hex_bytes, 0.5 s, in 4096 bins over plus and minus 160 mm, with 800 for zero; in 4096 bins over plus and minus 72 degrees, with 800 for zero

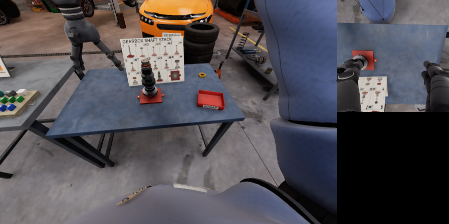R -315 267 487, 0 100 0, -100 0 -6, 152, tips 0 -92 177, 15 90 178, -15 90 178. Base. Camera 525, 0 77 64, 100 0 0

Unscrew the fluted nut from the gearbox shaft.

7D080982180080580000080080080080080080080080080068C7F27EC
